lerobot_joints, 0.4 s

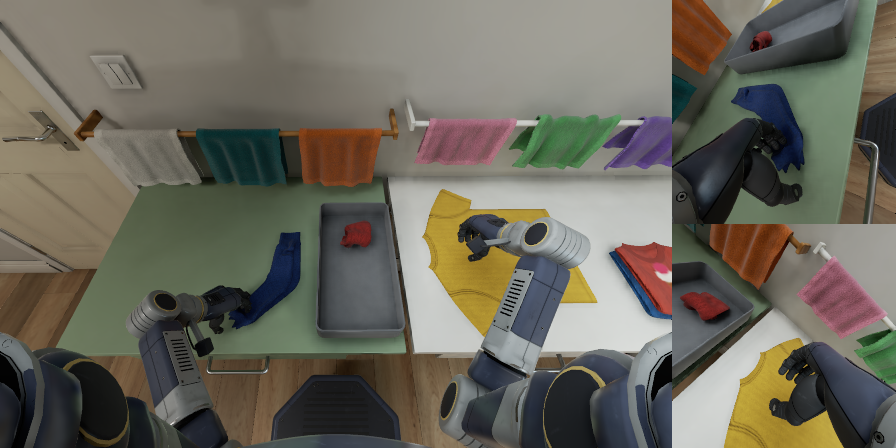R joints 27 9 2 108 20 -85 -31, 443 -324 972, 0 0 -100, 100 9 0, 37, tips 15 21 124, 21 73 125, 4 73 125, -13 73 122, -28 76 109. L joints 38 -12 -2 99 29 -81 -81, 314 271 822, -10 9 -99, -75 65 13, 63, tips 15 -8 124, 21 -87 125, 4 -86 125, -13 -86 122, -27 -88 110. Torso joints 709. Base. Head 0 55. Camera 104 0 1559, 57 0 -82, 0 -100 0
{"right_j1.pos": 27.1, "right_j2.pos": 8.7, "right_j3.pos": 2.2, "right_j4.pos": 107.6, "right_j5.pos": 19.6, "right_j6.pos": -84.6, "right_j7.pos": -30.6, "right_grip.pos": 38, "right_thumb_x.pos": 14.8, "right_thumb_y.pos": 20.9, "right_thumb_z.pos": 124.4, "right_index_x.pos": 21.2, "right_index_y.pos": 72.9, "right_index_z.pos": 125.2, "right_middle_x.pos": 3.9, "right_middle_y.pos": 72.6, "right_middle_z.pos": 125.1, "right_ring_x.pos": -12.7, "right_ring_y.pos": 73.1, "right_ring_z.pos": 121.7, "right_little_x.pos": -27.7, "right_little_y.pos": 75.6, "right_little_z.pos": 109.3, "left_j1.pos": 37.9, "left_j2.pos": -11.9, "left_j3.pos": -1.8, "left_j4.pos": 98.7, "left_j5.pos": 28.7, "left_j6.pos": -80.9, "left_j7.pos": -80.7, "left_grip.pos": 66, "left_thumb_x.pos": 14.7, "left_thumb_y.pos": -8.3, "left_thumb_z.pos": 124.5, "left_index_x.pos": 20.9, "left_index_y.pos": -86.9, "left_index_z.pos": 125.2, "left_middle_x.pos": 3.9, "left_middle_y.pos": -86.0, "left_middle_z.pos": 124.6, "left_ring_x.pos": -12.6, "left_ring_y.pos": -86.0, "left_ring_z.pos": 121.8, "left_little_x.pos": -27.3, "left_little_y.pos": -87.8, "left_little_z.pos": 109.6, "t1.pos": 708.8, "forward.pos": 0.0, "left.pos": 0.0, "turn_left.pos": 0.0, "pan.pos": 0.0, "tilt.pos": 55.0}

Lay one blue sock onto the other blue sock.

{"right_j1.pos": 27.1, "right_j2.pos": 8.7, "right_j3.pos": 2.2, "right_j4.pos": 107.6, "right_j5.pos": 19.6, "right_j6.pos": -84.6, "right_j7.pos": -30.6, "right_grip.pos": 39, "right_thumb_x.pos": 14.9, "right_thumb_y.pos": 20.8, "right_thumb_z.pos": 124.4, "right_index_x.pos": 21.1, "right_index_y.pos": 72.2, "right_index_z.pos": 125.1, "right_middle_x.pos": 4.0, "right_middle_y.pos": 72.6, "right_middle_z.pos": 125.1, "right_ring_x.pos": -12.6, "right_ring_y.pos": 73.2, "right_ring_z.pos": 121.7, "right_little_x.pos": -27.6, "right_little_y.pos": 75.0, "right_little_z.pos": 109.3, "left_j1.pos": 39.9, "left_j2.pos": -18.1, "left_j3.pos": 0.3, "left_j4.pos": 103.0, "left_j5.pos": 28.1, "left_j6.pos": -77.9, "left_j7.pos": -78.4, "left_grip.pos": 65, "left_thumb_x.pos": 14.7, "left_thumb_y.pos": -8.5, "left_thumb_z.pos": 124.5, "left_index_x.pos": 21.1, "left_index_y.pos": -86.4, "left_index_z.pos": 125.4, "left_middle_x.pos": 4.8, "left_middle_y.pos": -85.4, "left_middle_z.pos": 125.3, "left_ring_x.pos": -12.6, "left_ring_y.pos": -85.8, "left_ring_z.pos": 121.8, "left_little_x.pos": -27.9, "left_little_y.pos": -90.3, "left_little_z.pos": 108.8, "t1.pos": 708.7, "forward.pos": 0.0, "left.pos": 0.1, "turn_left.pos": 0.0, "pan.pos": 0.0, "tilt.pos": 55.0}
